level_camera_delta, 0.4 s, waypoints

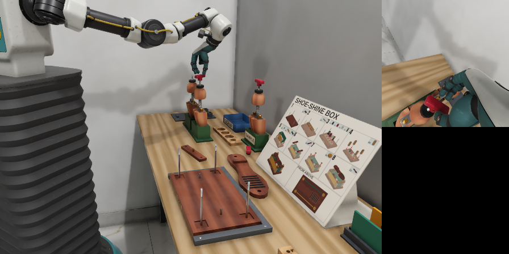R 42 219 1400, 0 100 1, -71 -1 71, 28, tips 15 25 124, 24 68 125, 6 68 125, -10 41 66, -22 39 59. Base. Camera 536, 0 33 94, 100 1 0

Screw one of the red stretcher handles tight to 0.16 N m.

R500513499500498500489t500504500i500493500m500493500r500500500l501500500 B500500500
